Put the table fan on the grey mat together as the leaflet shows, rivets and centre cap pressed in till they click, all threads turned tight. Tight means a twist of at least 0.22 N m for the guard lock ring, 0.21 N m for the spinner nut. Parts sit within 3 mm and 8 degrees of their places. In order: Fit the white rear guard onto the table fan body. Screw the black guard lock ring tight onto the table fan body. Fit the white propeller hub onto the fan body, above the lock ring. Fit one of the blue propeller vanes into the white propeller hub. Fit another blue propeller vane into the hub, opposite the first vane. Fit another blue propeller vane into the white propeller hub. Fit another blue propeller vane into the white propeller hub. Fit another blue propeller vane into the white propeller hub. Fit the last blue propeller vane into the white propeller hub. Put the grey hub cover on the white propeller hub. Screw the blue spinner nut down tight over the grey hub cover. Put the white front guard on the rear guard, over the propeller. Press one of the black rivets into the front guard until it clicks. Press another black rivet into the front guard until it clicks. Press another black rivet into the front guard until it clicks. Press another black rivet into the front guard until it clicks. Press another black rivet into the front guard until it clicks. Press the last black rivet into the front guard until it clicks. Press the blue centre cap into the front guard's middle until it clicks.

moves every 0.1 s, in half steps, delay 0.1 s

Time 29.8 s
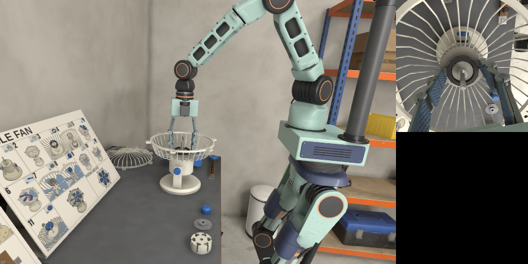C515 R489571464500600500598500522067e553443447

R500500500498390500500
R500500500500394500500
R500500500500392500500
R500500498498392500500
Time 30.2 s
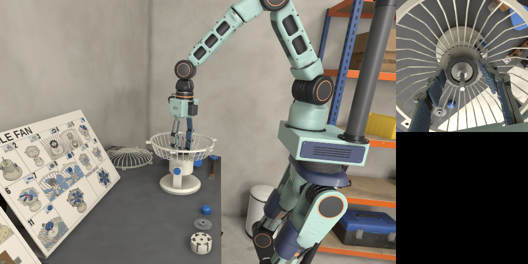C515 R489571464500600500549500587067e552441455

R500500500498392500500e498496528
R500500500498392500500
R502500498500392500500
R500500500500392500500
